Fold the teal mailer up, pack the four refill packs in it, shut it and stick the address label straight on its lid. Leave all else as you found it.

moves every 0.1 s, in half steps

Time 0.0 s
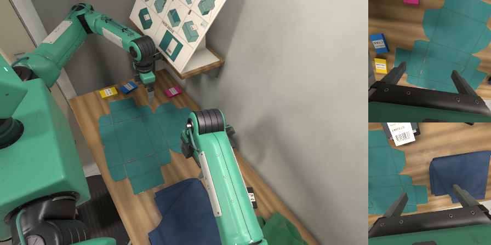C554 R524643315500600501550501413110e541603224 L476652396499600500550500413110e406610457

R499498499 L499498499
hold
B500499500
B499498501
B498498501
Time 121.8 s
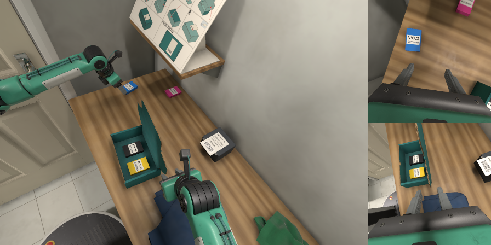C554 R507650305473580554590503543038e546598186 L444672421525594525570500429075e354631351

L508544621506488495500
L507566610505490496500
L504576591504492498500
L505550551504496498500
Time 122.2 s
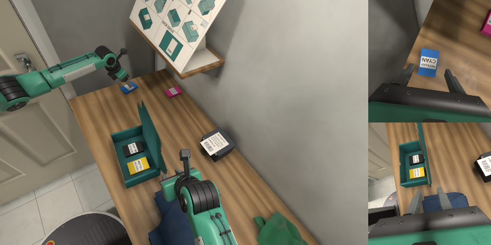C554 R507650305473580553590503543038e546598186 L446686444525593528575499434075e368629358

L502514513
L500498496
hold
hold
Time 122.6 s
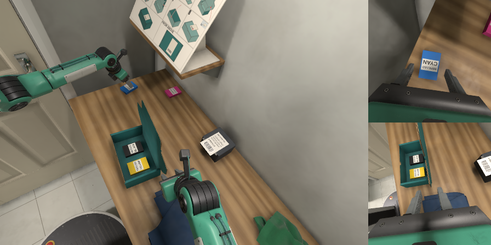C554 R507650305473580554590502543038e546598186 L446687444526592529575500434075e369629358

hold
L504500498
L505498496
hold
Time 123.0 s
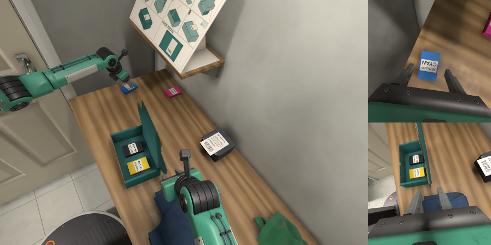C554 R507650305472580554590503543038e546598186 L447687444526592529575500434075e370629358

hold
L499498498
hold
L500506500
L503528505
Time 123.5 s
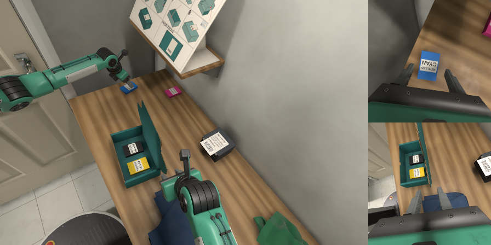C554 R507650305473580554590503543038e546598186 L447688444526592529575500434075e370629358

L503544507
L503550505
L501542502
L498522496
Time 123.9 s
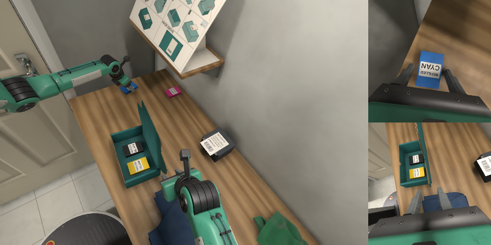C554 R508650305473580554590503543038e546598186 L448698446526592529575500434075e375629358

L498502496
hold
L499498498500500500496
hold
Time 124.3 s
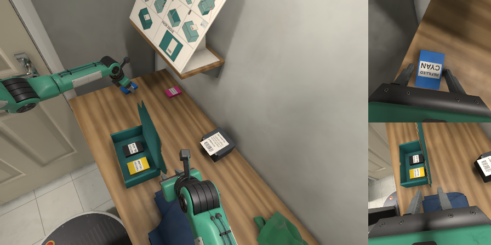C554 R507650305473580554590503543038e546598186 L447699446526592529575500434072e375629358

L499498498501500502496
hold
L497498499500500500496
hold
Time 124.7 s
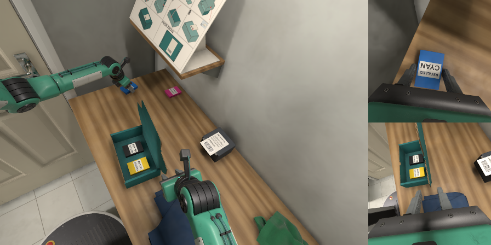C554 R508650305472580554590503543038e546598186 L448699446526592529575500434064e375629358

L497498499500500500496
hold
L499498498500500500496
hold
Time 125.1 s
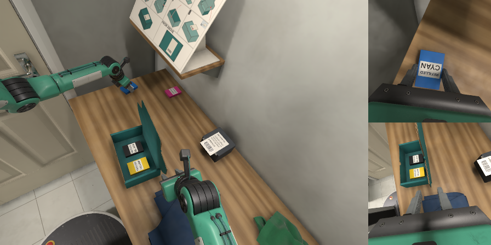C554 R507650305472580554590503543038e546598186 L447699446526592529575500434057e375629358

L499498498502500499496
hold
hold
L499498498500500500496
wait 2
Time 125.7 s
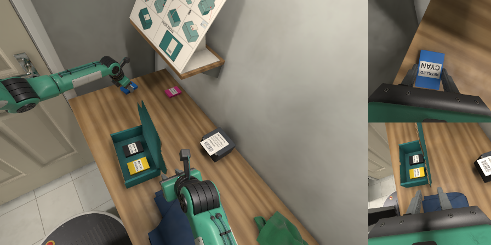C554 R507650305472580554590503543038e546598186 L447699446526592529575500434055e375629358

L499498498501500502506
L499494498
L499458489
L500414478
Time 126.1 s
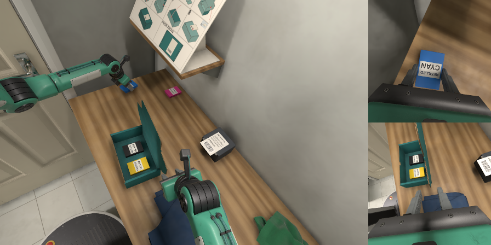C554 R508650305472580553590503543038e546598186 L447693444525592529575501434055e374629358

L498396454499504498500
L495402431499508498500
L494422410500510500500
L495438398500512500500
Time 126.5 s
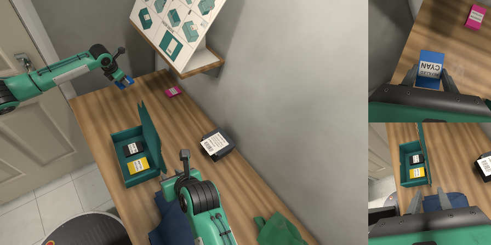C554 R507650305473580554590503543038e546598186 L446674428527592528571501430055e360630354

L494462387500514500500
R499498498 L493484381498516501500
L499496378498518501500
L506498379500520500500
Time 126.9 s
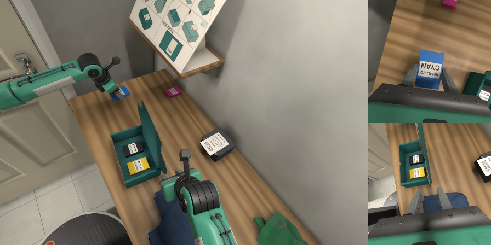C554 R507650305472580554590503543038e546598186 L445670403530592525562501422055e348633346

L522500380499520498500
L536502382497520499500e505524464
L545502387498518501500
L550502389500518500500
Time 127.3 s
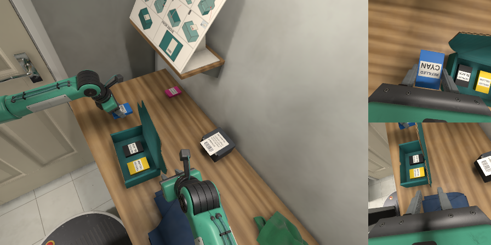C554 R507650305472580554590503543038e546598186 L453670378534592520550500413055e347638338

L551506391500516500500
L549514391498512501500
L549524396499508498500
L548532401
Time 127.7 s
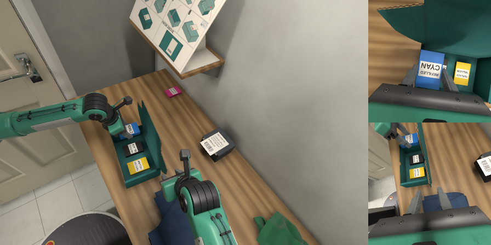C554 R507650305472580554590503543038e546598186 L465675355535592517543500410055e354643330

L529524432
L509506473
hold
hold
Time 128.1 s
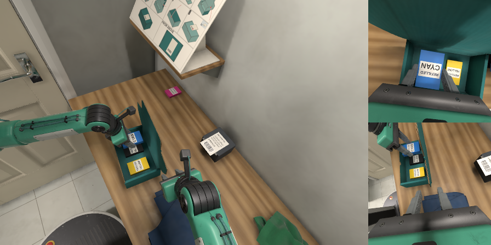C554 R508650305472580554590503543038e546598186 L467677349535592517543500410055e357646325

hold
hold
hold
L496498500
